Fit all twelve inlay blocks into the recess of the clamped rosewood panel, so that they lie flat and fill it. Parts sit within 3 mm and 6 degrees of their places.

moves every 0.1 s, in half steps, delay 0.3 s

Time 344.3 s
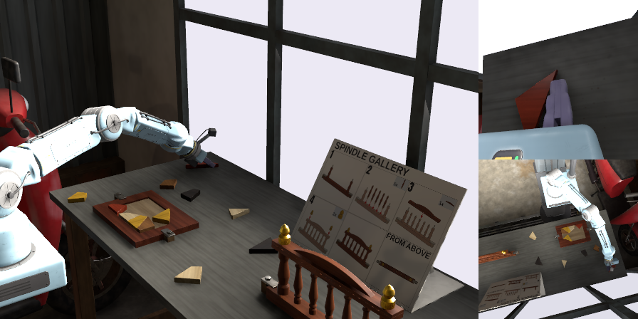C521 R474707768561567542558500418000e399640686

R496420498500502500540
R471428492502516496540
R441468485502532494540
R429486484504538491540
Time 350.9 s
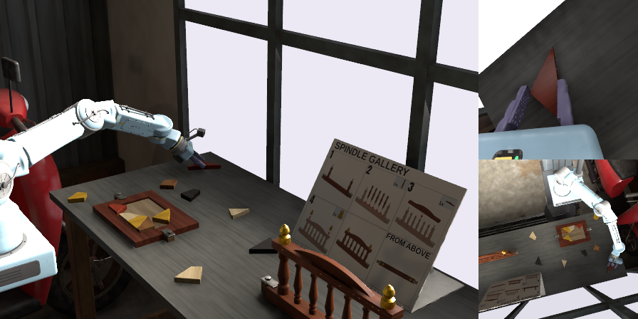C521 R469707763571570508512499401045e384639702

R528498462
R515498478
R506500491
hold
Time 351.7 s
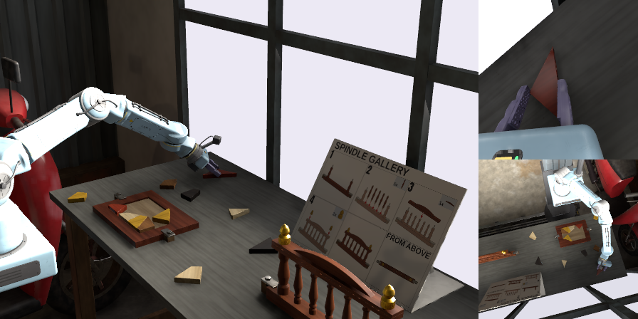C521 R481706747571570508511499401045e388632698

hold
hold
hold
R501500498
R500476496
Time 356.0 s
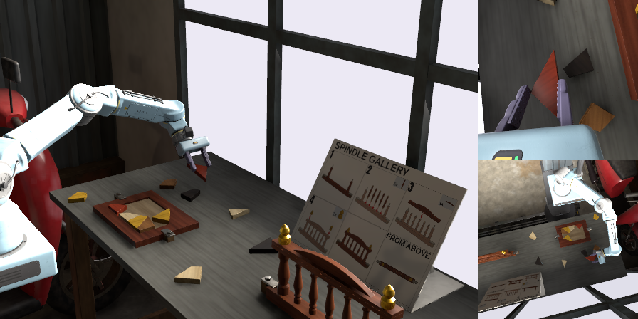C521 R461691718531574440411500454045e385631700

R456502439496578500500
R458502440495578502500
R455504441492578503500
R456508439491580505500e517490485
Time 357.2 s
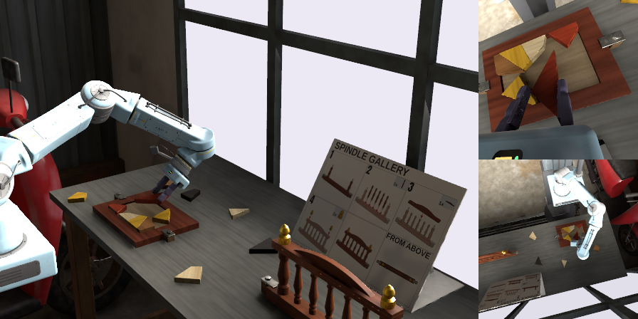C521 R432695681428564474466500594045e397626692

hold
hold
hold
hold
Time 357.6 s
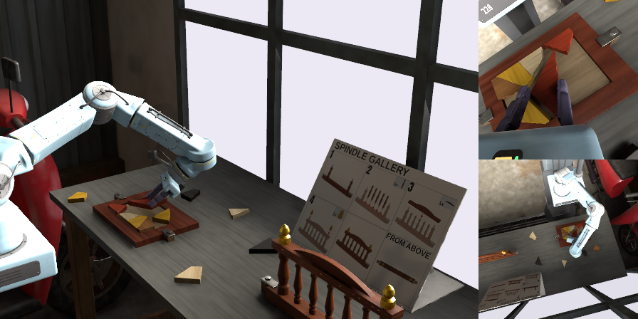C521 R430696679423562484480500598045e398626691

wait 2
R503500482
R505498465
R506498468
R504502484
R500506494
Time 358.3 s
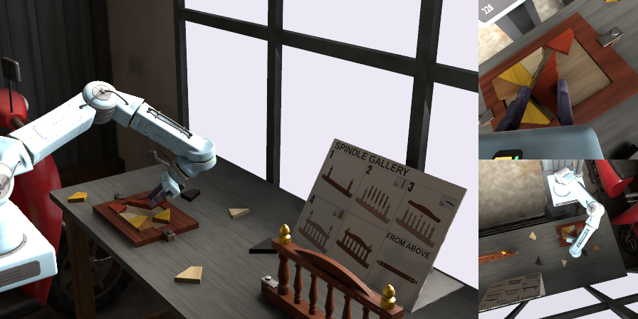C521 R430696676423562484480500598045e399625690

R500510496
R501518498
R500526500
R499518497
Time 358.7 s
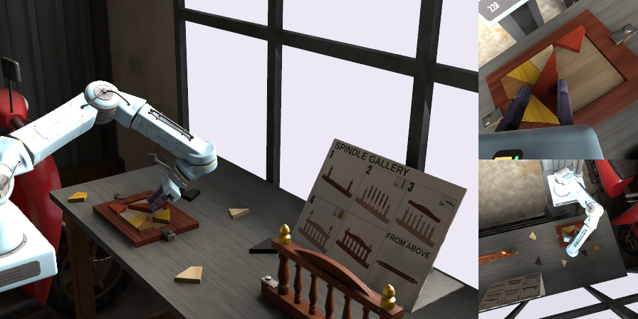C521 R431697672423562484480500598045e399626690

R500506494
hold
hold
hold
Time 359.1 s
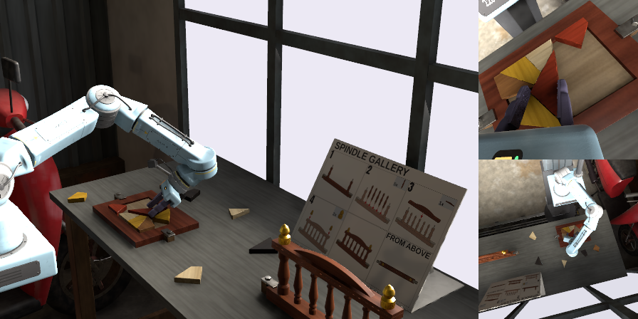C521 R431700672423562484480501598045e400629690

R498500499500500500510
R498500499500500500506
hold
R501500498
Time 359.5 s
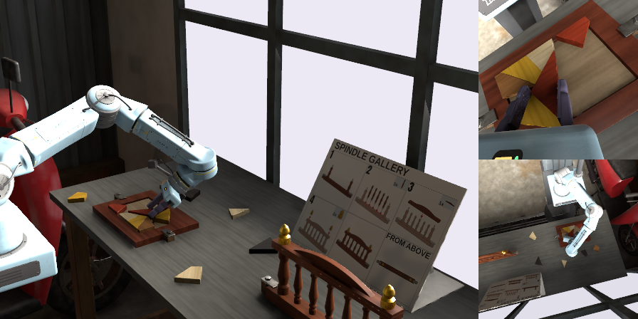C521 R431701672423562484480500598045e400629690

hold
R500500500
R499486502e495494502
R499464502e492476499
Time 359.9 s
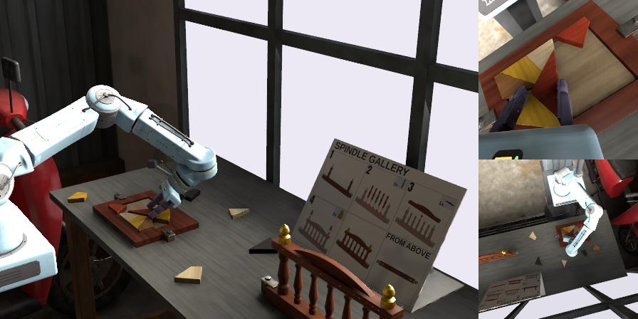C521 R431701672423562484480500598051e400629690

R500462500
R500480500
hold
hold
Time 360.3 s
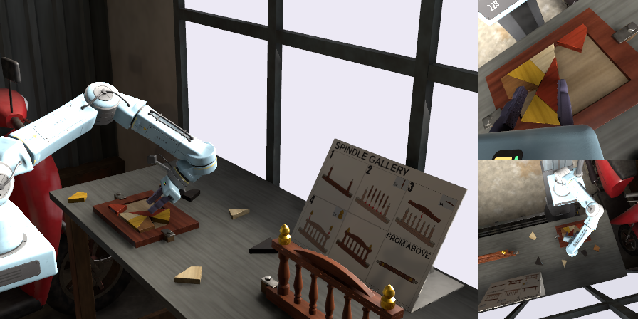C521 R431695672423562484480500598051e399625690

hold
B500497500
B500489500
B500477500
B500465500
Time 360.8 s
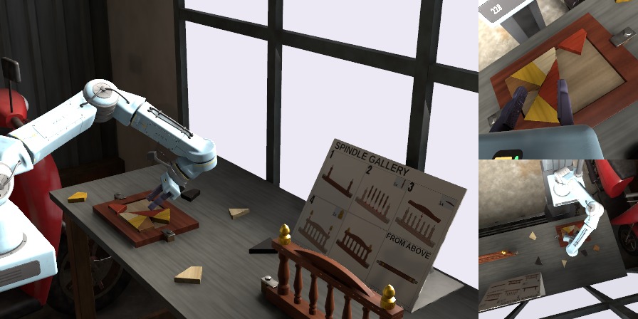C521 R431694672423562484480501598051e399624689

B500456500
B500448500
B501441499
B501438499
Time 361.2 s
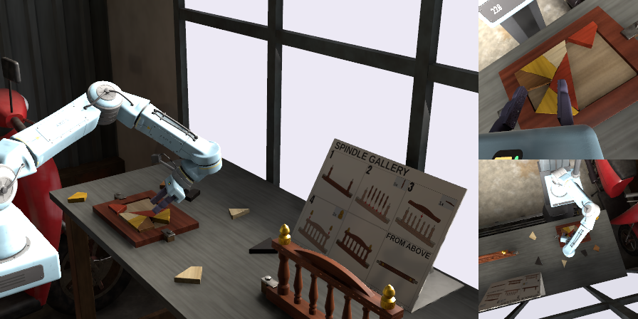C521 R437694663423562484480501598051e407624678

B500437500
R498500499 B500438500
B500442500
B501448500
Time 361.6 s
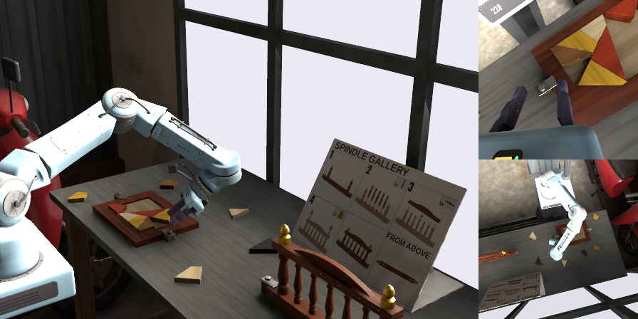C521 R453694642423562484480500598051e422624657

B501456500
B500465499
B500476499
B500488500
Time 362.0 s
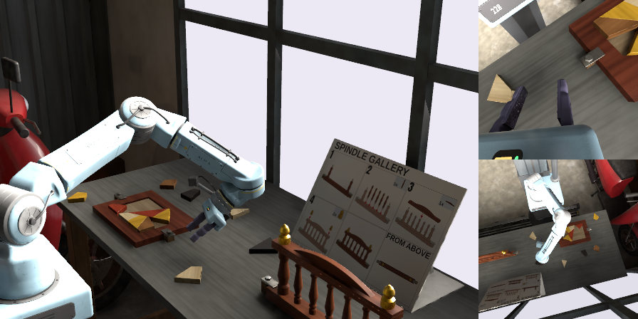C521 R467694622423562484480500598051e436624638

hold
hold
hold
hold
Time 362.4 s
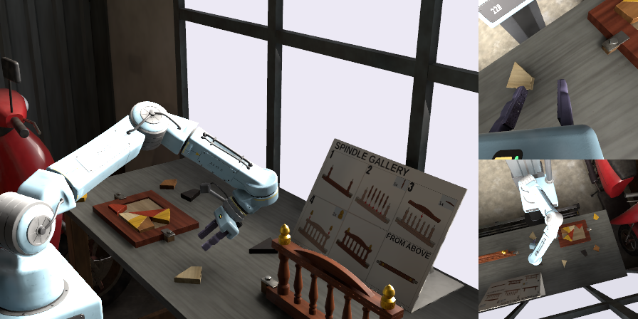C521 R472694614423562484480500598051e440624632

R497500501501496498507
R485498511503480493500
R469494524504462484500
R453490535509446478500e384484557
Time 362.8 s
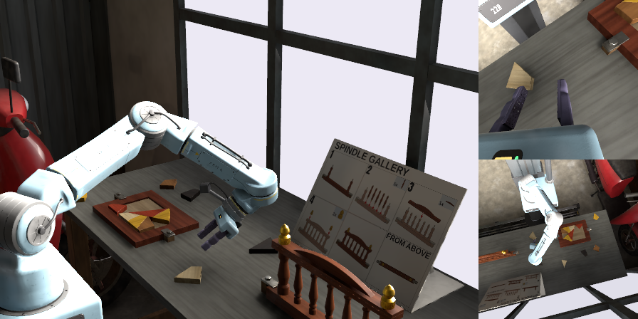C521 R471694615423562484480500598052e439624633

R445488540514436476500e361480556
R442486541518430477500e353474544
R444486542520430478500e354470529
R446488543520430482500e363466513
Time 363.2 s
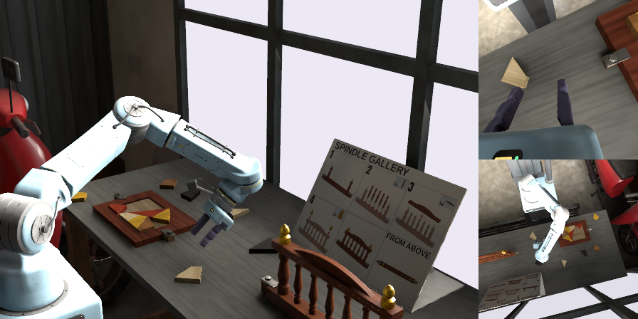C521 R464693620440572466450500587058e417621644

R443488544521428485500e368464500
R446490543522430489500e382462489
R448490544520432493500e394460481
R448494544519430497500e407460475
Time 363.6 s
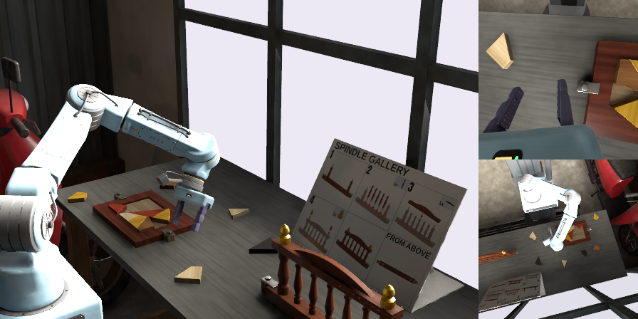C521 R454691628470584455417500555058e394616648

R445500545518430499500e418460469
R444502547514430502500e430460465
R446500547512430503500e443462466
R446500547507430503500e449464466
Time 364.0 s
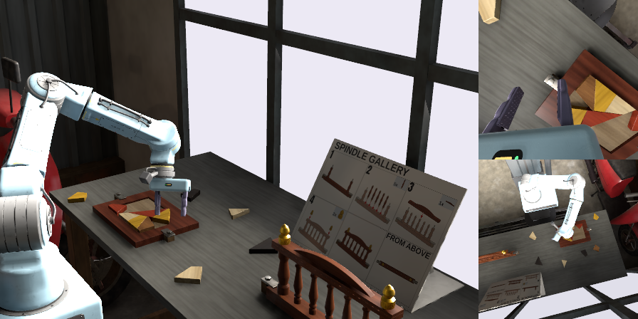C521 R441689639501592461400500499058e367605643

R444500547506430502500e457470467
R446500549502430501500e459472468
R446498547500432500500e463476470
R446500549499430497500e464482472
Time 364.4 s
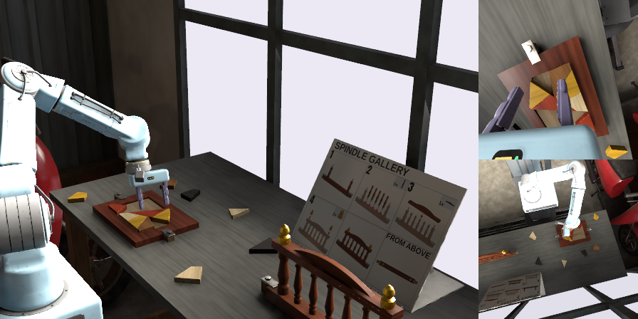C521 R429689649516595473414500448058e356598635

R444500548498430495500e462486472
R444500548497430492500e461490473
R443500550498432488500
R441502549500432485500
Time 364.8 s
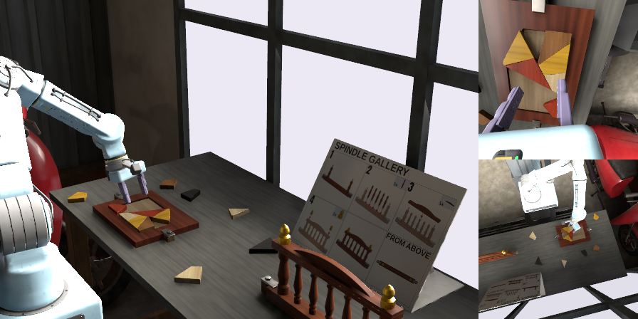C521 R418689660529595485453500412058e347594629

R441506549500430483500
R441512549501430481500
R441516549506430479500
R440518547511430479500
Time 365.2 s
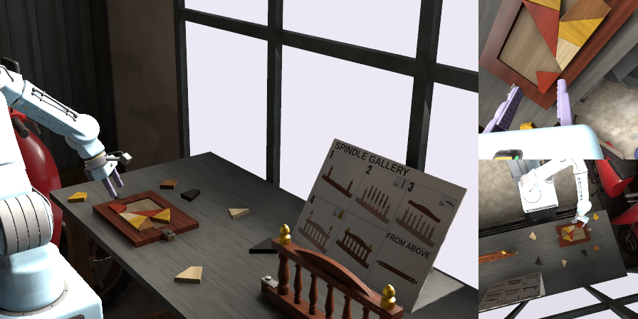C521 R406689671541591501503500400058e339592624

R440518547513432479500
R440520547516432481500
R441522545518432482500
R449518540521438485500e510506513
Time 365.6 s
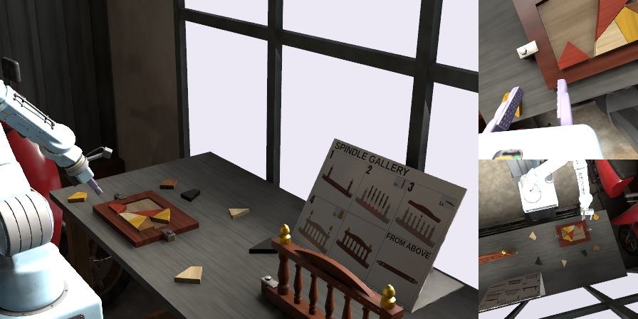C521 R393693682547583529553500415058e333593621

R459516533519450490500e518506518
R472510521513466494500e516506515
R485508509508482497500e509504510
Re504502506
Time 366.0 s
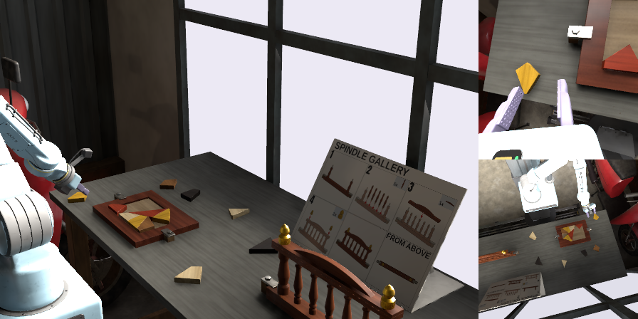C521 R381697691536572560586499450058e334595622

R502500501
R502500501500500500500
hold
hold
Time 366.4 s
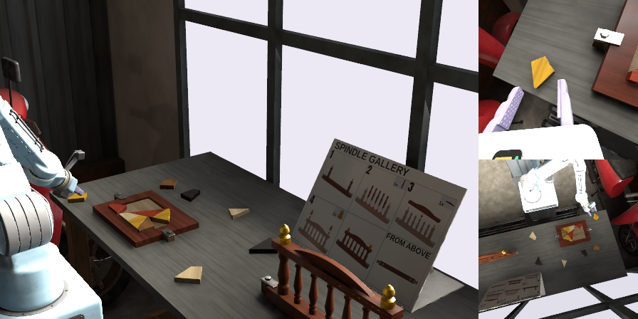C521 R378698693529568567592499461058e334595624

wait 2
R506516528500500500494
R509530551
R510532545
R504522521
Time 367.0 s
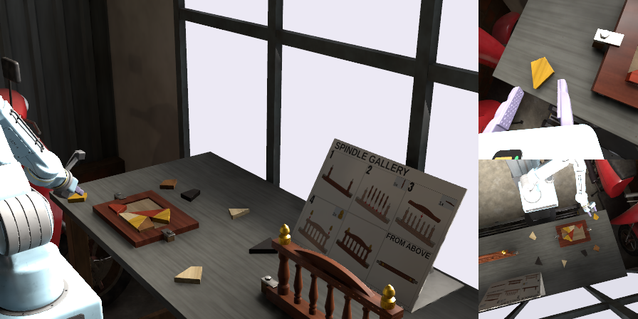C521 R378699695529568568592500461056e335597625

R500512506
R499508502
R498502499502500501500
R500500500502500501488
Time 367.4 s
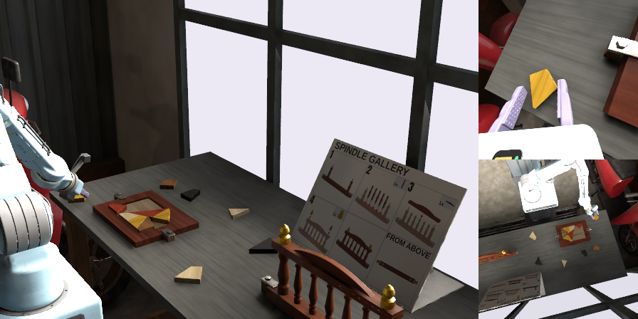C521 R380705702529568567592499461052e336603630

hold
hold
hold
R500500500500500500493
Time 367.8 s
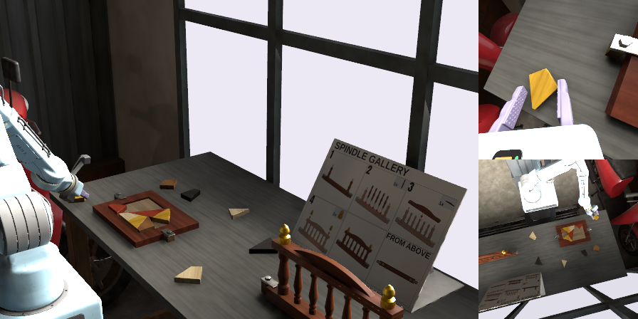C521 R380705702529567568592500461044e336603630

hold
R500494500
R500464500
R505436498
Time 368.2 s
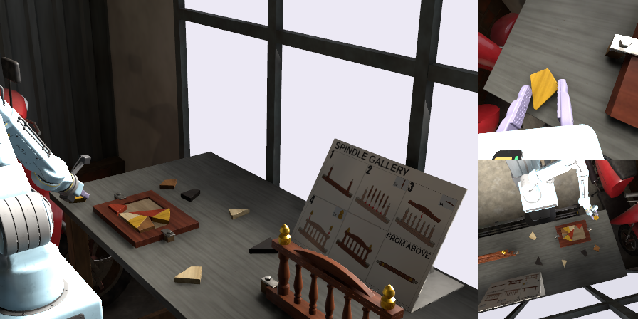C521 R380705702529567568592500461043e336603630

R528442483
R557468471
R584480463
R599482454e586460507
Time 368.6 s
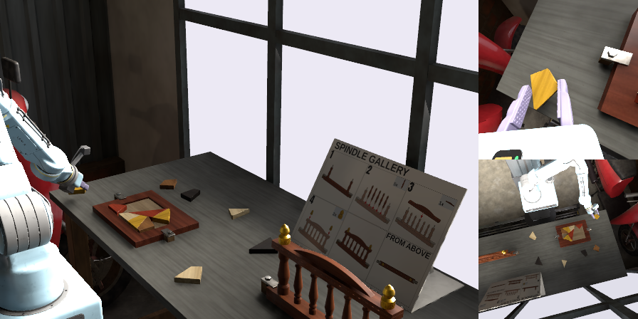C521 R382695700529567568592500461043e339595626

R605490450e593466510
R607496449e594476512
R605506450
R602510451
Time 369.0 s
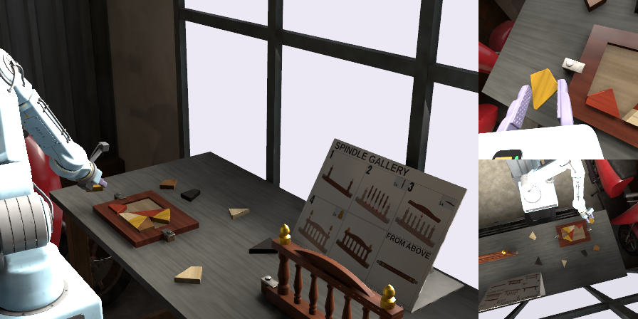C521 R399691692529567568592500461043e351589627

R594516454
R575520464
R551518475
R527510487
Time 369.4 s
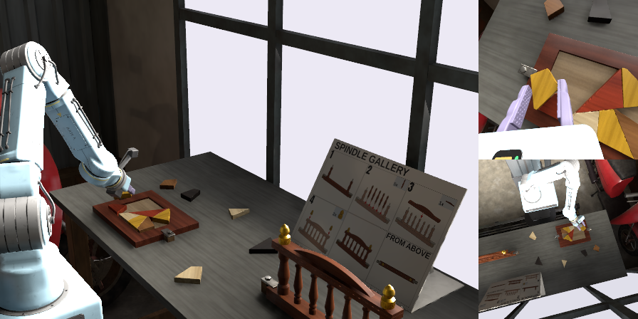C521 R423693680529568568592500461043e374586631

R511504494
hold
hold
hold
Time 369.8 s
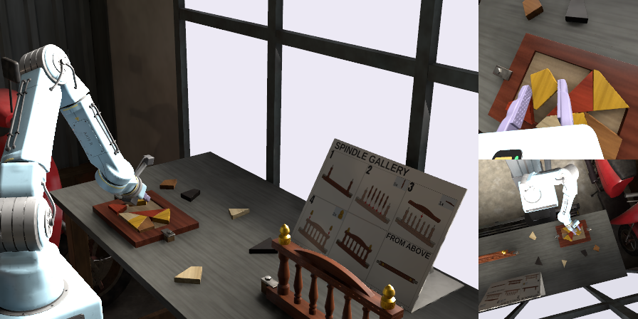C521 R430696676529568568592500461043e381588633

hold
R499498502500498500500
hold
R500500500
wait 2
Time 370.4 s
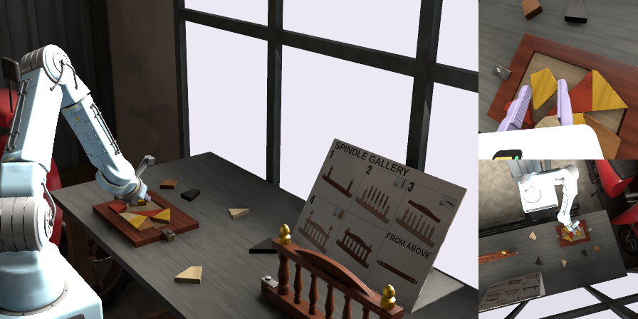C521 R430696676528568568592500461043e381588632

R480500485
R463502474500498500500
R466502478
R481504488
R491506494
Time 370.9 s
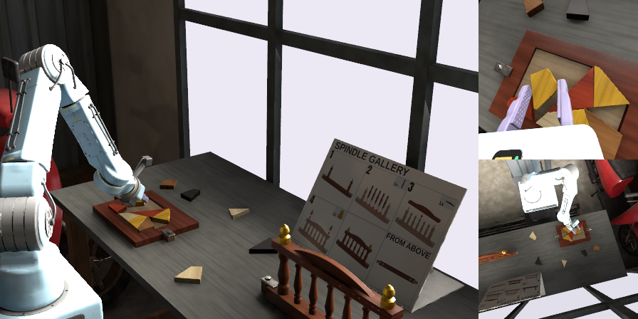C521 R426696673528568568592500462043e379587632

R495510496
R498520499
R500526500
R499518497
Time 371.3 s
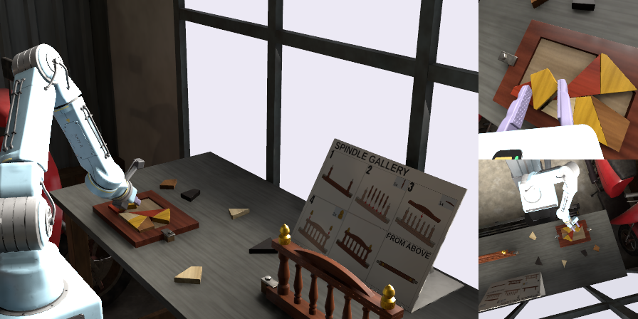C521 R423697671528568568593500462043e377588632

R498506495
R496500494
hold
hold
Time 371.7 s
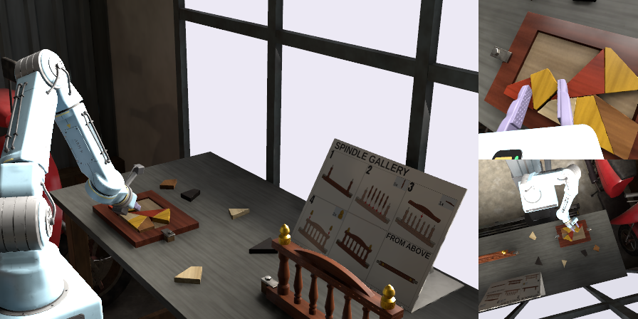C521 R423701671528568568593500462043e377591635

hold
R500502500500500500510
R500502500500500500506
hold
hold
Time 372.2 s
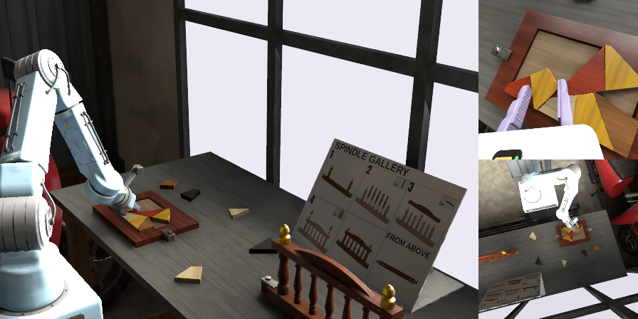C521 R423701671528568568593500462044e376591635

R502500501
R503500499
R504486500
R503462499
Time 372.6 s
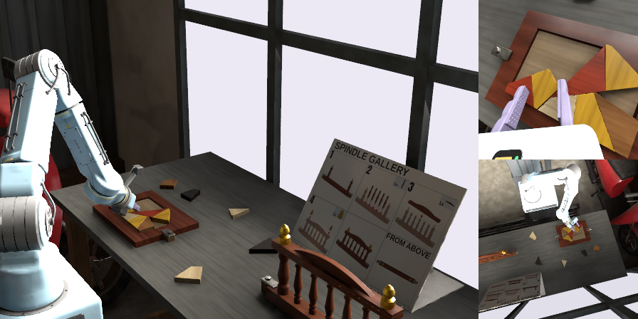C521 R423701671528568568593500462049e376591635

R520456498500510500510
R553470498500528500500
R590484497500546500500
R613486494501560498500
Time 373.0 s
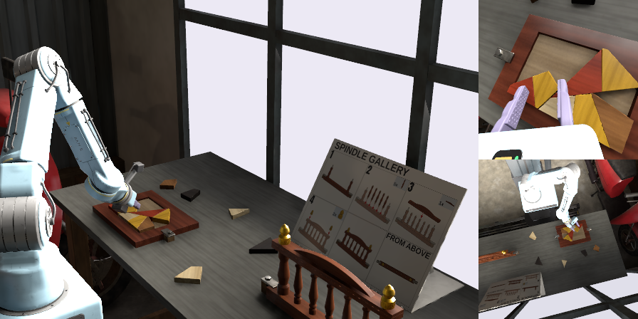C521 R424696670528568568592500462049e377586631

R627488491501568498500
R630494492498572499500
R631502491498572499500
R631510491501572498500
